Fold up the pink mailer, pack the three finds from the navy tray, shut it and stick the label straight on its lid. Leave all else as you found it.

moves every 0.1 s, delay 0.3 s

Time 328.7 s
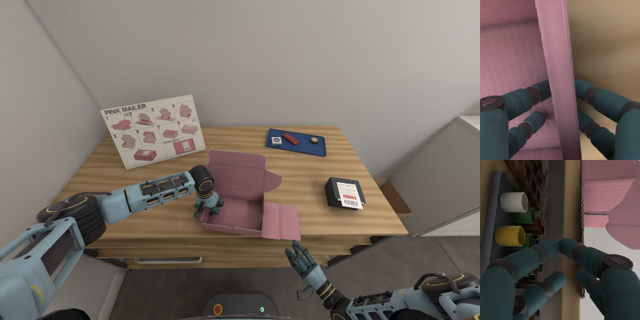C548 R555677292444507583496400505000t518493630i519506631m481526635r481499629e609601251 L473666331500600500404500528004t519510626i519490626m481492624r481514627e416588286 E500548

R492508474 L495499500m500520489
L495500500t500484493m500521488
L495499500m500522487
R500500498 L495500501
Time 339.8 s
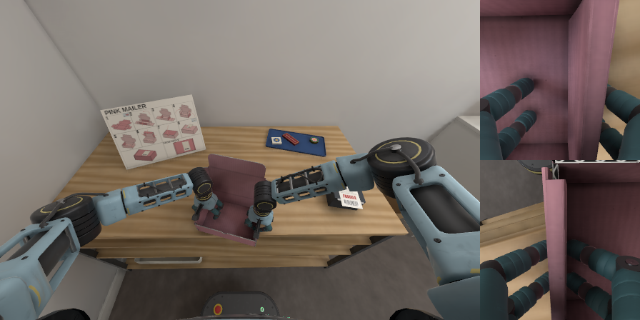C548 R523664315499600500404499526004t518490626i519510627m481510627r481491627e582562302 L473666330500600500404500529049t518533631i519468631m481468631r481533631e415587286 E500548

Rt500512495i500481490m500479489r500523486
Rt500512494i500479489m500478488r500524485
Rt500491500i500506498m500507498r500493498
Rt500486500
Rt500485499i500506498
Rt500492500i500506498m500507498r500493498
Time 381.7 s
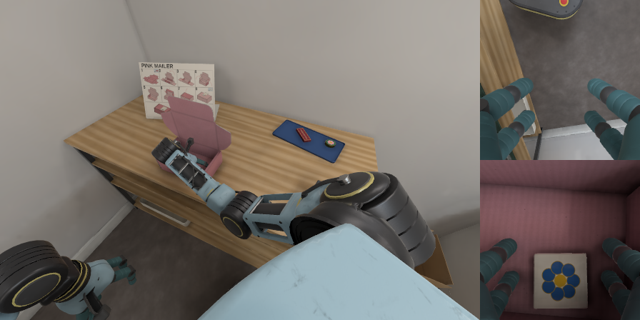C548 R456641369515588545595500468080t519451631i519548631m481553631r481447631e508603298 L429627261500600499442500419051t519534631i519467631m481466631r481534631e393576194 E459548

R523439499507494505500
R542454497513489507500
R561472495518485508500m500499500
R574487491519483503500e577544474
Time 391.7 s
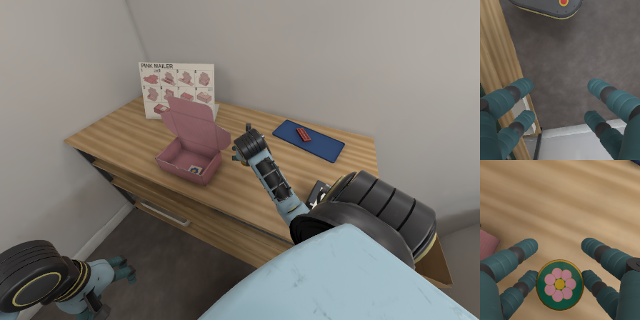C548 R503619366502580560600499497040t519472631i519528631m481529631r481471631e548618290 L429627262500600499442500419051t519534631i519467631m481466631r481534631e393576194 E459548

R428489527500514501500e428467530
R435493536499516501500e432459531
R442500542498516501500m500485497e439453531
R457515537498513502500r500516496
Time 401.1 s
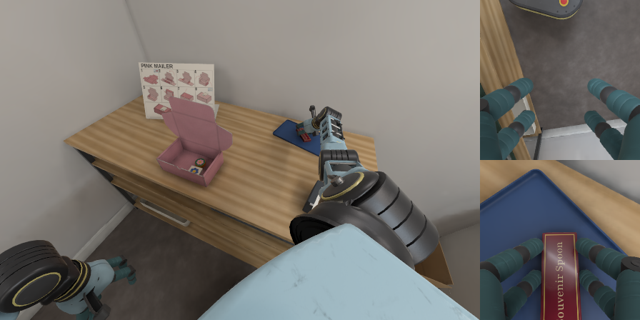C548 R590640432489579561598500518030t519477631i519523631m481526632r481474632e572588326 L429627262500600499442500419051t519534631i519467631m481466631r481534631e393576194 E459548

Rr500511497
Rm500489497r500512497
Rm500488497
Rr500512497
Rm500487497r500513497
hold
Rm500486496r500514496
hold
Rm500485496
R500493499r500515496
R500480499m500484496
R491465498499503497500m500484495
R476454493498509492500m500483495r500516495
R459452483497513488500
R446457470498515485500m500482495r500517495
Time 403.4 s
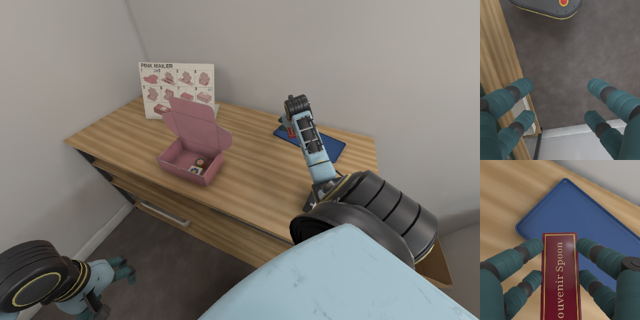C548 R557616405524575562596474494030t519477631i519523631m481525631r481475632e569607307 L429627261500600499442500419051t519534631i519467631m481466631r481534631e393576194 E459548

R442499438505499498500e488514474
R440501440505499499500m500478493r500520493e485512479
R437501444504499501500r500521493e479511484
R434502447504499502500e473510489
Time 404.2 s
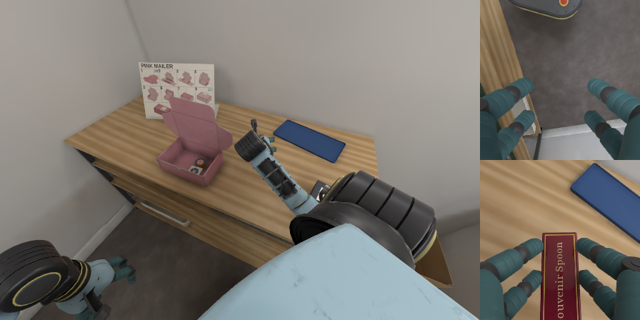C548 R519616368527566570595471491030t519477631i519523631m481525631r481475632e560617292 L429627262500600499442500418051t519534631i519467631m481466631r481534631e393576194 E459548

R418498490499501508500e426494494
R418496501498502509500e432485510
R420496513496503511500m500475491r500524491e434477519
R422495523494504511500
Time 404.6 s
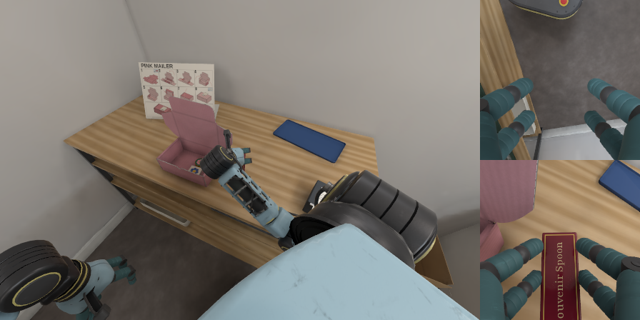C548 R497616361523566571597477490030t519477631i519523631m481525631r481475631e537618286 L429627262500600499442500418051t519534631i519467631m481466631r481534631e393576194 E459548

R425494532493504512500
R428492539492505512500m500474491r500525491
R434496544492505512500
R440504546491505511500
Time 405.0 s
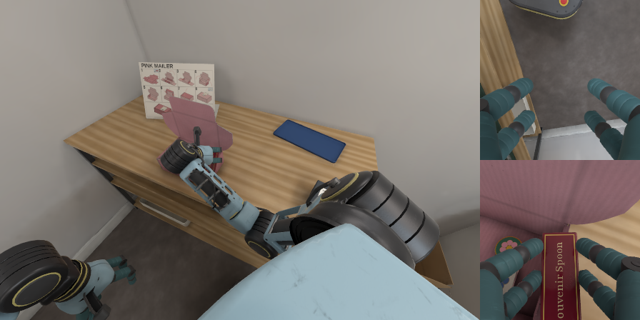C548 R468615366519572566598487486030t519477631i519523631m481525631r481475631e515610292 L429627261500600499442500419051t519534631i519467631m481466631r481534631e393576194 E459548

R454520538492504510500m500473490r500526490
R472539523
R488552510
R498556503m500472490r500527490
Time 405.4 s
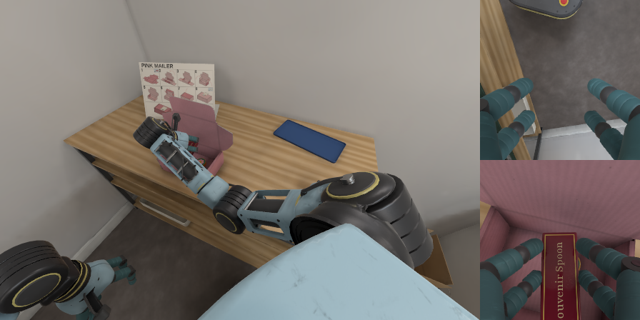C548 R449616379516579559598495480030t519477631i519523631m481525631r481475631e499591303 L429627261500600500442500419051t519534631i519467631m481466631r481534631e394576194 E459548

R502551501
R503544501m500472489r500527489
R503532501m500471489r500528489
R503519500
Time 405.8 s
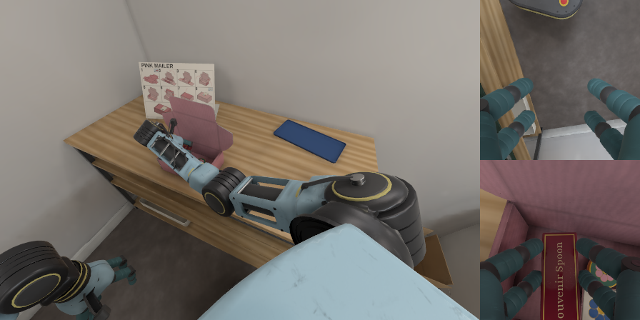C548 R444631383513582556598499479030t519477631i519523631m481525631r481475631e498588305 L429627261500600500442500419051t519534631i519467631m481466631r481534631e393576194 E459548

hold
hold
Rm500470488r500529488
hold
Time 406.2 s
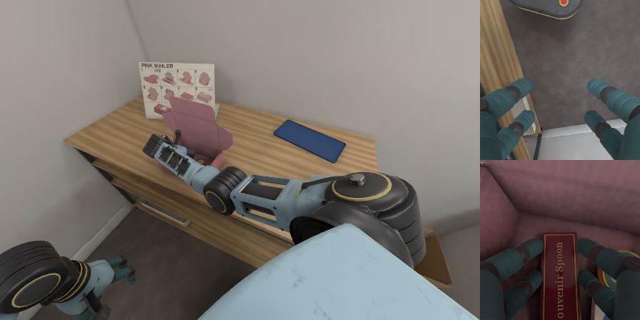C548 R444641383512582557598499479030t519477631i519523631m481525631r481475631e498588306 L429627261500600500442500418051t519534631i519467631m481466631r481534631e394575194 E459548

Rt500494500i500507500m500476490r500523490
Rt500490500i500511500m500481492r500518492
Rm500482493r500517493
Rm500484494r500516494
Rm500485495r500514495
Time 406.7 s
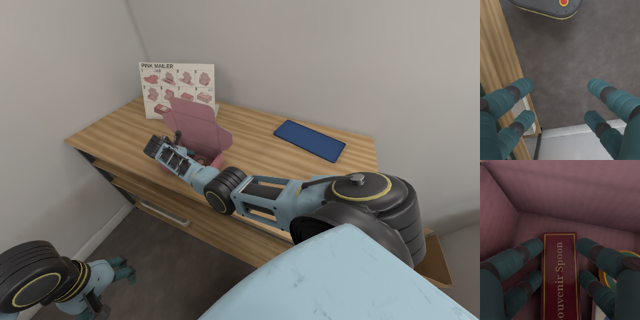C548 R444641383512582556598500480035t519474631i519525631m481525631r481475631e498588306 L429627261500600500442500419051t519534631i519467631m481466631r481534631e393576194 E459548

Rm500487495r500513495
Rm500489496r500512496
Rm500490497r500511497
Rm500492498r500509498
Rm500493498r500508498
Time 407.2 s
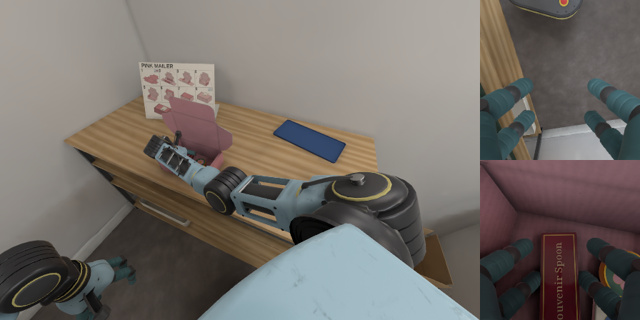C548 R444641383512582556598500480050t519467631i519533631m481526630r481474629e498588306 L429627261500600500442500419051t519534631i519467631m481466631r481534631e393576194 E459548

R503499500m500495499r500506499
R502493500m500496499r500505500
R502484500m500497500r500504500
R502464500m500498500r500502500
R502446499m500500501r500501500
R502434498500495500500m500501500r500500501
R501431497500489501500m500502500r500499501e502502501
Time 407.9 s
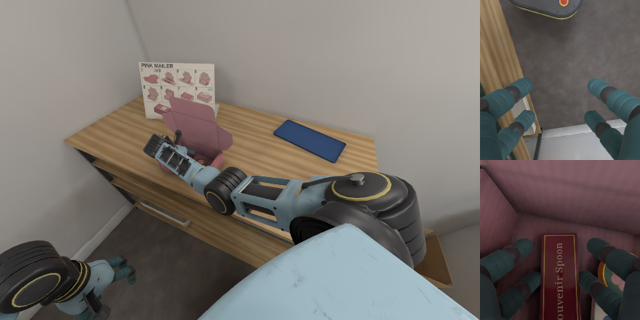C548 R444638383512582556598499480050t519467631i519533631m481526630r481473630e499588305 L429627261500600499442500419051t519534631i519467631m481466631r481534631e394575194 E459548

R501435494500476503500m500502500r500498501
R501439491501464505500m500504500r500496500
R501442485502456508500m500504501r500495500
R501443481504453511500m500504501r500495500
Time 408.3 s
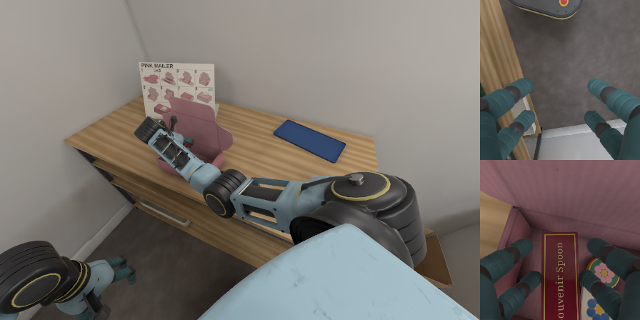C548 R444618383507582557599500486050t519467631i519533631m481528630r481473631e499590305 L429627261500600499442500419051t519534631i519467631m481466631r481534631e394576194 E459548

R501443477505452514500
R501444475506452516500e515510504
R501444473506453517500m500501500e512505508
R501443471507453518500
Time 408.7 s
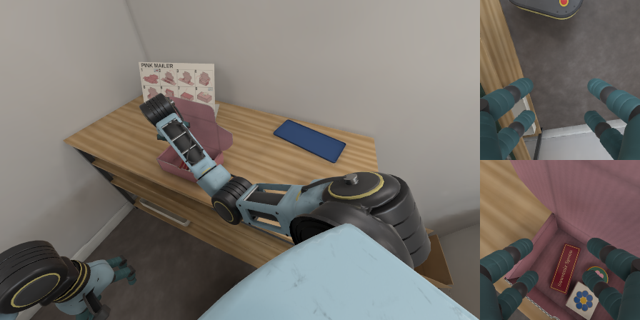C548 R442597377468579552591511539050t519467631i519533631m481532631r481468631e504597303 L429627261500600499442500419051t519534631i519467631m481466631r481534631e393575194 E459548

R501444469508453519500
R501443468509453519500
R501443467509453519500e500485520
R501446469509456518500e503481526
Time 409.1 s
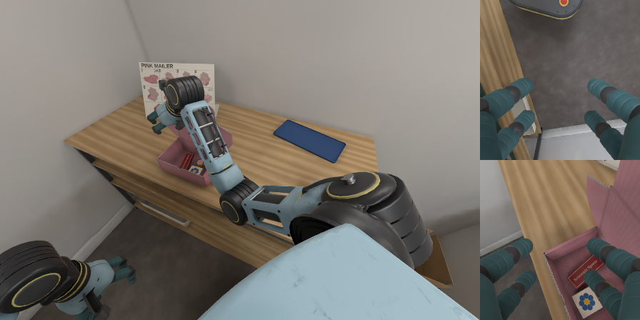C548 R441579367432566531557521580050t519467631i519534631m481533631r481467631e507598305 L429627261500600499442500419051t519534631i519467631m481466631r481534631e393576194 E459548

R501461477506467514500e504485521
R502477487
hold
hold
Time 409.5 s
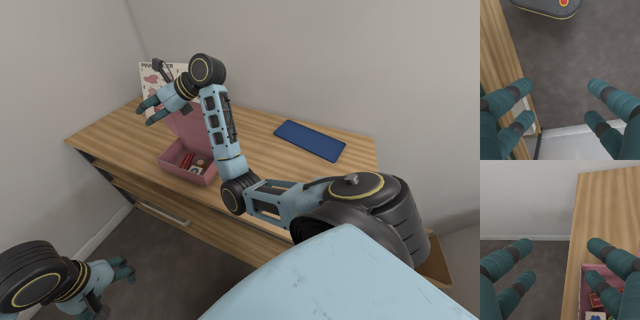C548 R441562357413550499510518598050t519467631i519534631m481533631r481467631e508593312 L429627261500600500442500419051t519534631i519467631m481466631r481534631e393576194 E459548

hold
hold
hold
hold
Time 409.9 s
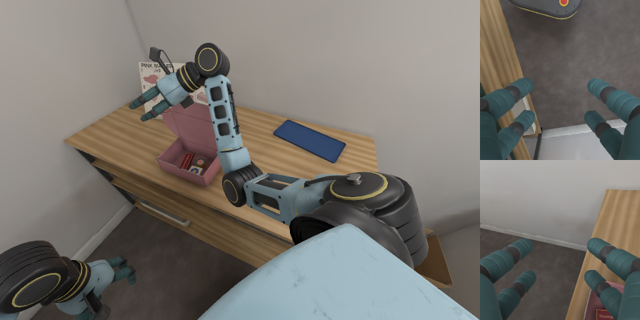C548 R441560355412547493502518598050t519467631i519534631m481533631r481467631e508592313 L429627261500600499442500419051t519534631i519467631m481466631r481534631e393576194 E459548

R502500500
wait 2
R501500500 B501501498
B503504492
B506510484
B509515474
B512520466
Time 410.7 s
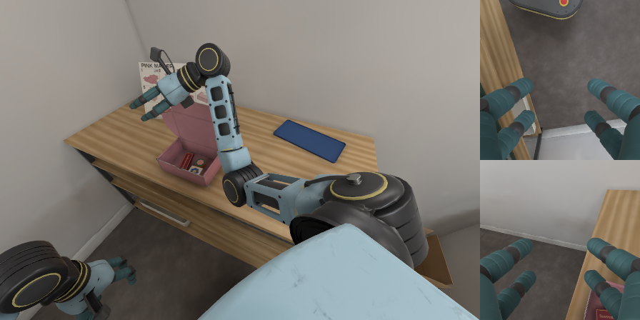C548 R441560356412547493502518598050t519467631i519534631m481533631r481467631e508593313 L429627261500600499442500419051t519534631i519467631m481466631r481534631e393576194 E459548

B516525457
B519529450
B522533442
B524536436
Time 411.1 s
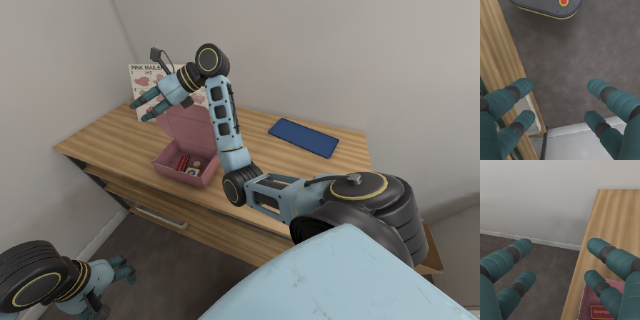C548 R441561356412547493502518598050t519467631i519534631m481533631r481467631e508593313 L429627261500600499442500418051t519534631i519467631m481466631r481534631e393576194 E459548

B526539430
B528541426
B530544421
B532546418
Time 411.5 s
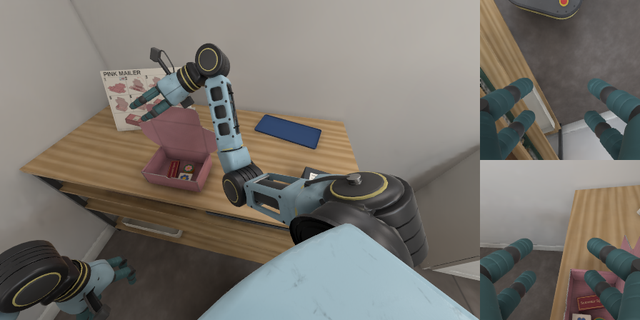C548 R441561356412547493502518598050t519467631i519534631m481533631r481467631e508593313 L429627262500600499442500418051t519534631i519467631m481466631r481534631e393576194 E459548

B533547416
B534548415
B534548414
B533547414
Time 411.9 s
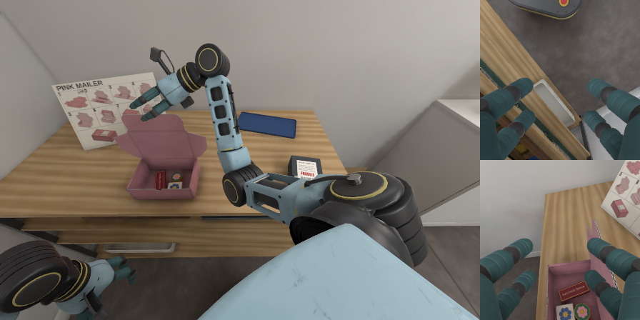C548 R441560356412547493502518598050t519467631i519534631m481533631r481467631e508593313 L429627262500600499442500419051t519534631i519467631m481466631r481534631e389576198 E459548

B532546416
B531545419
B530544422
B529541427
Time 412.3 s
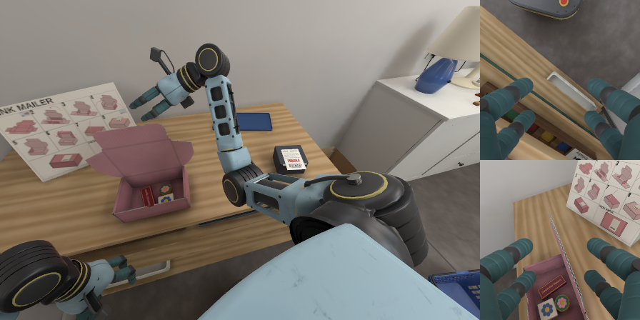C548 R441561356412547493502518598050t519467631i519534631m481533631r481467631e509593313 L429627262500600500442500419051t519534631i519467631m481466631r481534631e390576198 E459548

B526538432
B523535438
B520532444
B518528452
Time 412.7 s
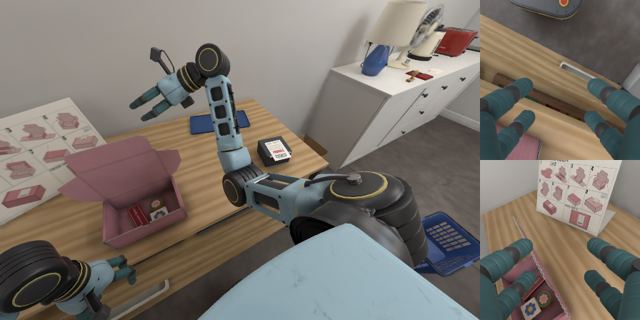C548 R441561356412547493502518598050t519467631i519534631m481533631r481467631e509593314 L429627262500600500442500419051t519534631i519467631m481466631r481534631e394576194 E459548

B515523460
B512518468
B508513477
B505508486
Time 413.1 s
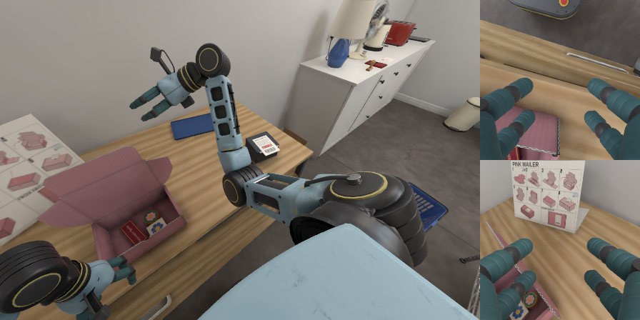C548 R441560356412547493502518598050t519467631i519534631m481533631r481467631e509593313 L429627261500600500442500419051t519534631i519467631m481466631r481534631e392576196 E459548

hold
hold
hold
hold
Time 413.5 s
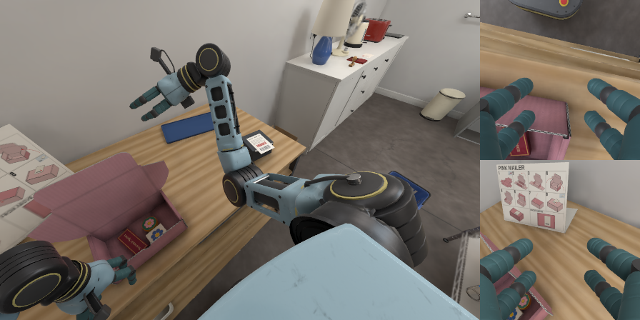C548 R441560356412547493502518598050t519467631i519534631m481533631r481467631e509593313 L430627261500600499442500419051t519534631i519467631m481466631r481534631e394576194 E459548

hold
hold
hold
hold
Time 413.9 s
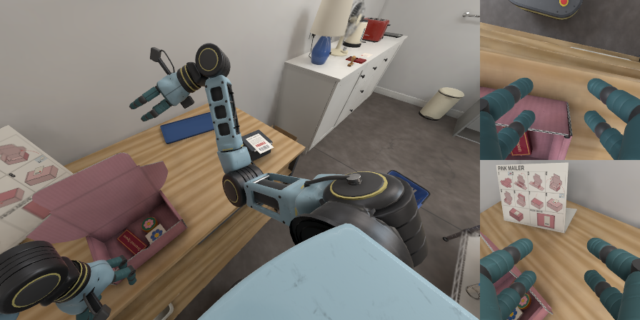C548 R441561356412547493502518598050t519467631i519534631m481533631r481467631e508593313 L429627261500600499442500418051t519534631i519467631m481466631r481534631e393576194 E459548

E503500
E520500
E550500
E585500
E614500
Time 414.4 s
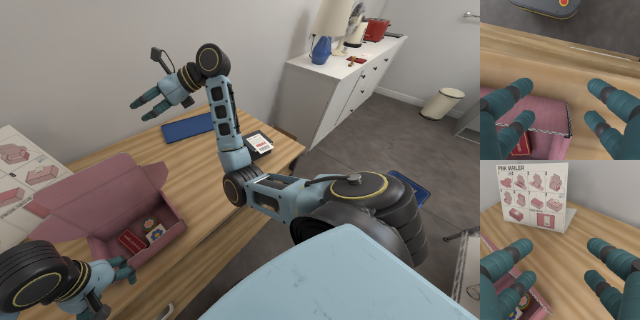C548 R443561357412547495504518598050t519467631i519534631m481533631r481467631e510593313 L430627263500600499441500420051t519534631i519467631m481466631r481534631e393576196 E460548

E630500
E630500
E614500
E583500
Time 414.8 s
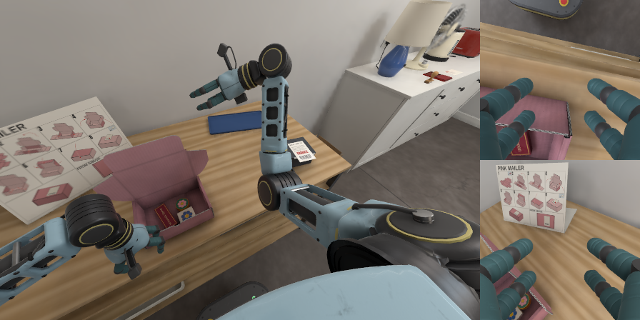C548 R498561371417547530542518589050t519467631i519534631m481533631r481467631e541593305 L448627290500600499414500450051t519534631i519467631m481466631r481534631e388576243 E483548

hold
hold
hold
hold
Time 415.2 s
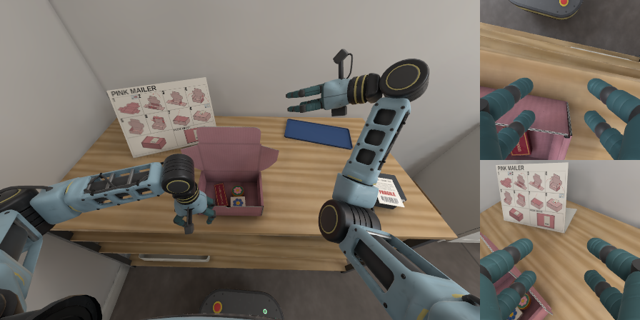C548 R555561362436547561575518564050t519467631i519534631m481533631r481467631e568593283 L476627308500600499401500489051t519534631i519467631m481466631r481534631e402576290 E507548

hold
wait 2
R488511495508487501500t500510500i500490500m500490500r500510500e503509493 L489486512494488492500t500489500i500510500m500511500r500489500
R476522490514474501500t500507499i500489498m500489498r500511498e506515487 L477473525488475485500t500496499i500507499m500506499r500494499
R465532485516462502500t500504500i500496500m500496500r500504500e512515486 L466464537483464479500t500486497i500521495m500521495r500479495
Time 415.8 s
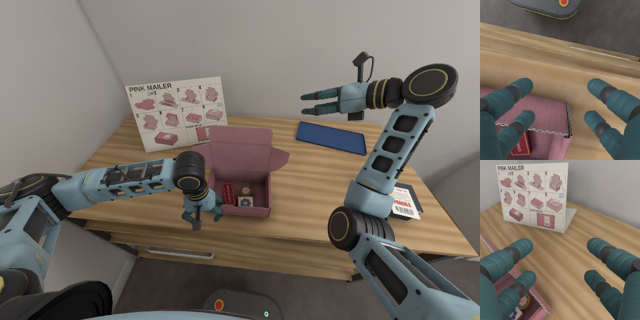C548 R556561361437547562576518563050t519467631i519534631m481533631r481467631e569593283 L477627308500600499400500490051t519534631i519467631m481466631r481534631e403576291 E508548

R461535481514456503500t500504500i500495500m500496500r500504500e520508490 L462464542481461476500t500496500i500505500m500505500r500495500
R462537479511453503500t500511498i500484496m500484496r500515496e527499496 L461467545480460476500t500498500i500503500m500503500r500497500
R466536479509454502500t500503500i500497500m500497500r500503500e527491502 L460471548479459476500t500489497i500516495m500516495r500485495
R478526484506467502500t500509498i500486496m500486496r500514496e520490504 L461474550479459477500t500501501i500499501m500498501r500502501
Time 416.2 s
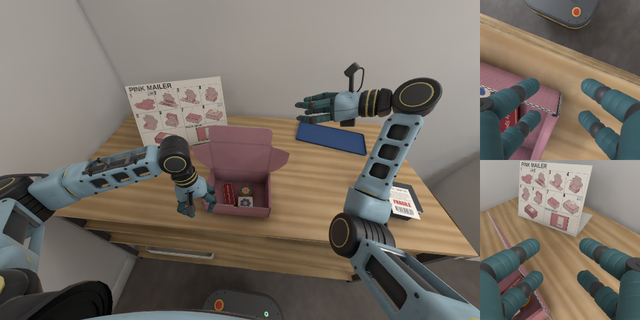C548 R547569358418538543550508586036t519473631i519526631m481526631r481474631e572597279 L470618317521597487410514459025t519522629i519481629m481480629r481519629e394569284 E508548

R489514490t500497501i500506502m500506502r500495502 L463478552479459477500t500494499i500508498m500509498r500491498
Rt500497501r500495502 L469480555479459477500t500506502i500490503m500490503r500509503
L479481557479460478500m500493502
R501500498m500504501 L497479557479464478500
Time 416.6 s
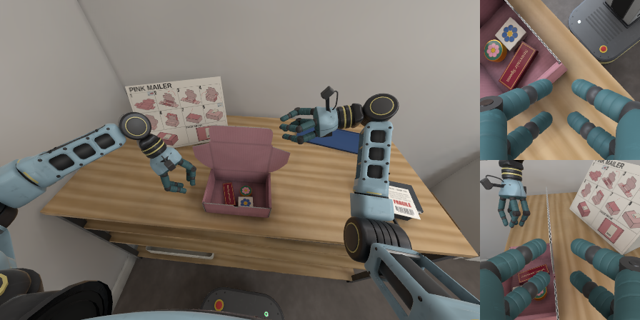C548 R538578352407535512513501599018t519481630i519516629m481516629r481484629e578595279 L459610331549585481438519424017t519519630i519486629m481485628r481515628e389565278 E508548

L513478554480469480500
L517482538486479486500
L513489521
L507495506498495497500
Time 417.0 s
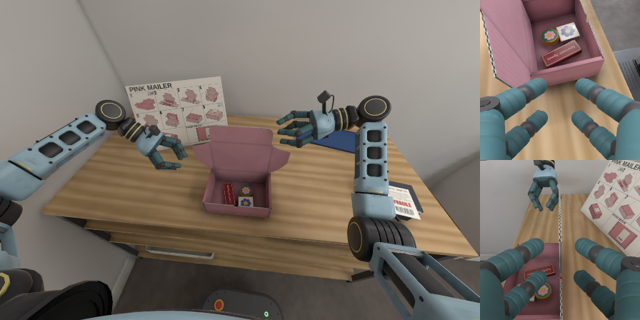C548 R537578351406534509510501600029t519477631i519523631m481523631r481478631e579595279 L454603350575566489480507402028t519523631i519478631m481478631r481522631e393569283 E508548

L503498500
R500499498
hold
R497501500501499500500t500505500i500495500m500495500r500505500 L505503498t500496500i500505500m500504500r500496500
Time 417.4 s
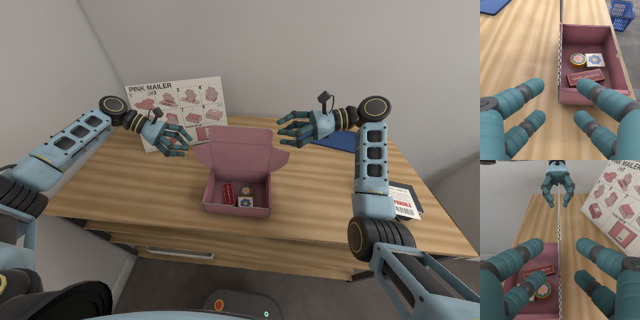C548 R537578351406534509510501600030t519477631i519523631m481523631r481477631e579595279 L458599358582557495494499400029t519523631i519477631m481477631r481522631e396570285 E508548

R490503500 L511507498
R484505500t500505500i500495500m500495500r500505500 L517511497t500496500i500505500m500504500r500496500
R480507500501500500500t500505500i500495500m500495500r500505500 L520513497t500496500i500505500m500504500r500496500
R479507501t500505500i500495500m500495500r500505500 L522514497499500501500t500496500i500505500m500504500r500496500
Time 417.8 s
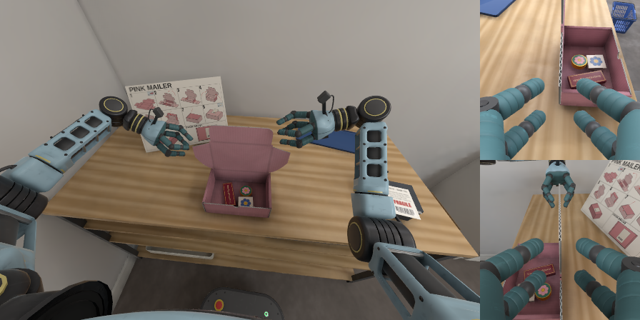C548 R536579351406534508509500600024t519480631i519520631m481520631r481480631e578595279 L459600358582557495494500400024t519520631i519480631m481480631r481520631e396570285 E508548

R479508501502500500500t500505500i500495500m500495500r500505500 L522514497t500496500i500505500m500504500r500496500
R483506500t500505500i500495500m500495500r500505500 L518511497t500496500i500505500m500504500r500496500
Rt500505500i500495500m500495500r500505500 L512507497t500496500i500505500m500504500r500496500
R496501499t500505500i500495500m500495500r500505500 Lt500496500i500505500m500504500r500496500
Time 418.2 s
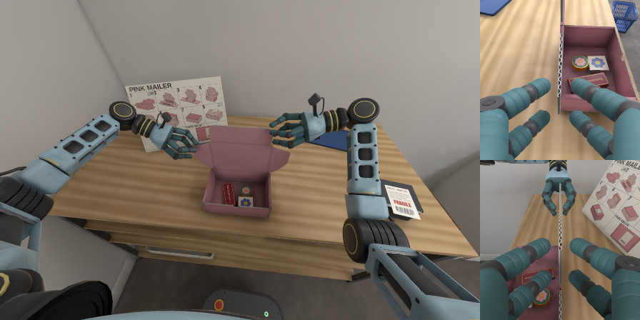C548 R530581352406534509509500600014t519485631i519516631m481515631r481485631e575596279 L465604357582557495494499400015t519516631i519485631m481483631r481517631e398573287 E508548

Rt500505500i500495500m500495500r500505500 Lt500496500i500505500m500504500r500496500
R500500496509500499500t500505500i500495500m500495500r500505500 L501499499t500496500i500505500m500504500r500496500
R500501490524500497500t500501500i500495500m500495500r500503500 Lt500496500i500500499m500504500r500496500
R499503484539500496500t500509495i500484492m500485492r500515492 Lt500496500i500499499m500499500r500501500
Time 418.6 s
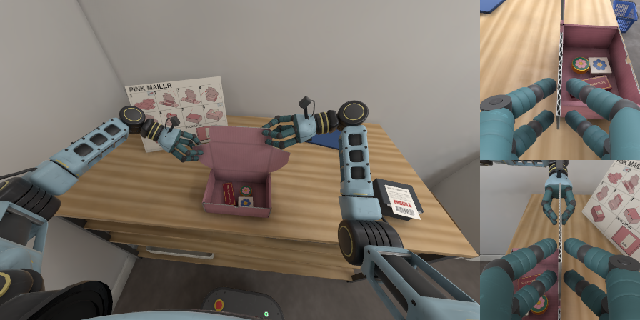C548 R526582352406534509509499600002t519492631i519510631m481509631r481491631e574597278 L468607357581558494494498400005t519511631i519490631m481488631r481512631e398574287 E508548

R499506480547500496500t500519488i500469479m500472481r500530479 Lt500496498i500509496m500507497r500493497
R499509480551499496500t500526482i500460467m500464470r500540467 Lt500486492i500525487m500522487r500478488
R500511482552499495500t500523484m500466472r500540467 Lt500477485i500536475m500536475r500466476
R500514485552499495500t500522485m500467473 Lt500474483i500537471m500536472r500466473
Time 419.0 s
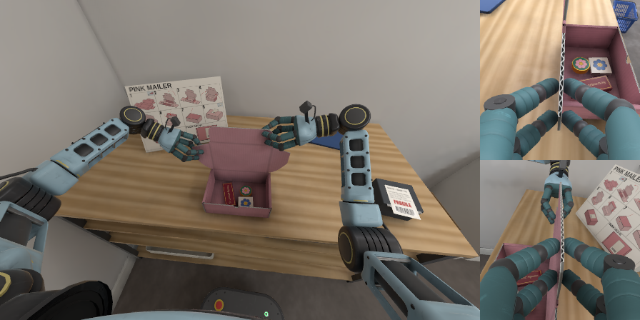C548 R526583350407533518509472596000t519495630i519509632m481505631r481491632e574603271 L468607357582558494494499400001t519508631i519491631m481490631r481509631e398574287 E508548

R500517487553500495500i500461469r500539469 Lt500475484i500536472m500535473
R501519489553500495500 Lr500467474
R501521491553500495500t499522486e486517464
R501522494552500495500e484512470 Le499497500
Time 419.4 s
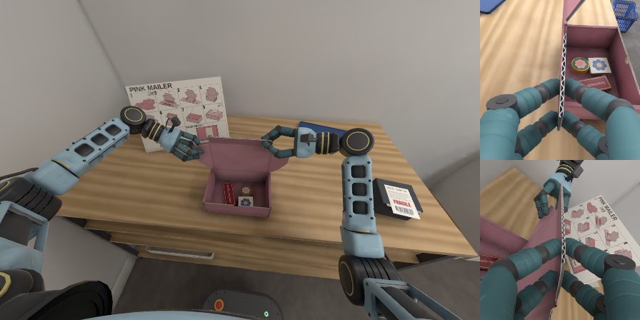C548 R525586344409520535505420560000t519496629i519508631m481504630r481492631e573612258 L468607357581558494494499400000t519507630i519495630m481493629r481506629e399574288 E508548

R501522497552500495500e483509478
R502522500552501495500e484505487
R502522503552501495500e485502496
R502521506552501495500i500461467
